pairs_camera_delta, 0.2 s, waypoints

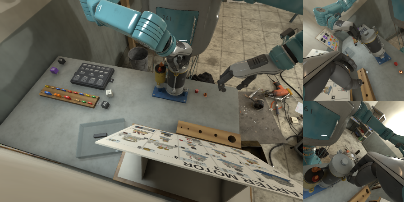R 99 -128 560, 7 48 87, 93 -35 12, 1, tips 15 35 124, 16 58 125, 7 44 65. L 266 -47 493, 4 52 85, 100 0 -4, 36, tips 15 -21 124, 24 -72 125, 6 -72 125. Base. Camera 668, -4 -52 -85

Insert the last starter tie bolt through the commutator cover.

R: position x=-1 y=+1 z=+0 rotation rx=+0.8 ry=+12.3 rz=+20.2 grip=-1 thumb thumb_x=+1 thumb_y=+6 thumb_z=-1 index index_x=+1 index_y=-6 index_z=-2 middle middle_x=+0 middle_y=+0 middle_z=+0 | L: position x=+0 y=+0 z=+0 grip=+1 thumb thumb_x=+0 thumb_y=+0 thumb_z=+0 index index_x=+0 index_y=+0 index_z=+0 middle middle_x=+0 middle_y=+0 middle_z=+0
